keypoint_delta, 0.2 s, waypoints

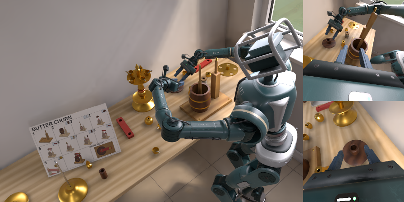R 36 1282 1517, -72 62 -32, -41 -1 91, 64. L 30 1061 1223, 56 50 66, 76 0 -64, 36. Base. Camera 2141, -8 70 71, 99 11 0

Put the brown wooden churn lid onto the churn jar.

R486522493499499500499500500 L500500500 B500500500
